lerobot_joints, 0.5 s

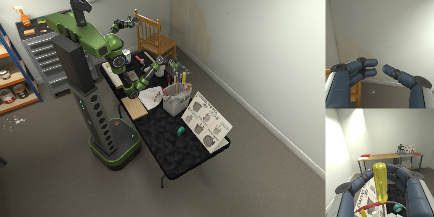R joints 16 6 124 -63 -63 134, 423 -557 476, -33 -94 -2, -94 33 0, 24, tips 0 -20 145, 12 21 146, -12 21 146. L joints 22 38 64 88 -75 10, 844 327 427, 97 -23 3, -23 -97 -2, 9, tips 0 14 129, 12 -12 130, -12 -13 131. Torso joints 660. Base. Camera -612 -1259 1565, 48 42 -77, 66 -75 -1
{"right_j1.pos": 16.4, "right_j2.pos": 6.0, "right_j3.pos": 124.1, "right_j4.pos": -63.4, "right_j5.pos": -63.4, "right_j6.pos": 134.0, "right_grip.pos": 19, "right_thumb_x.pos": 0.0, "right_thumb_y.pos": -20.3, "right_thumb_z.pos": 144.6, "right_index_x.pos": 11.5, "right_index_y.pos": 20.8, "right_index_z.pos": 146.0, "right_middle_x.pos": -11.5, "right_middle_y.pos": 20.6, "right_middle_z.pos": 145.9, "left_j1.pos": 21.9, "left_j2.pos": 38.0, "left_j3.pos": 64.0, "left_j4.pos": 87.8, "left_j5.pos": -75.1, "left_j6.pos": 10.0, "left_grip.pos": 7, "left_thumb_x.pos": 0.0, "left_thumb_y.pos": 13.7, "left_thumb_z.pos": 129.3, "left_index_x.pos": 11.5, "left_index_y.pos": -12.5, "left_index_z.pos": 130.5, "left_middle_x.pos": -11.5, "left_middle_y.pos": -12.5, "left_middle_z.pos": 130.9, "t1.pos": 659.8, "forward.pos": 0.0, "left.pos": 0.0, "turn_left.pos": 0.0}

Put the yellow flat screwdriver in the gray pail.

{"right_j1.pos": 16.4, "right_j2.pos": 4.8, "right_j3.pos": 123.8, "right_j4.pos": -63.8, "right_j5.pos": -62.3, "right_j6.pos": 134.8, "right_grip.pos": 7, "right_thumb_x.pos": 0.0, "right_thumb_y.pos": -2.8, "right_thumb_z.pos": 138.3, "right_index_x.pos": 11.5, "right_index_y.pos": 3.3, "right_index_z.pos": 139.3, "right_middle_x.pos": -11.5, "right_middle_y.pos": 3.3, "right_middle_z.pos": 139.3, "left_j1.pos": 21.9, "left_j2.pos": 38.0, "left_j3.pos": 63.9, "left_j4.pos": 87.8, "left_j5.pos": -75.1, "left_j6.pos": 10.0, "left_grip.pos": 7, "left_thumb_x.pos": 0.0, "left_thumb_y.pos": 14.1, "left_thumb_z.pos": 129.2, "left_index_x.pos": 11.5, "left_index_y.pos": -12.6, "left_index_z.pos": 130.4, "left_middle_x.pos": -11.5, "left_middle_y.pos": -12.3, "left_middle_z.pos": 130.9, "t1.pos": 659.9, "forward.pos": 0.1, "left.pos": 0.1, "turn_left.pos": 0.0}
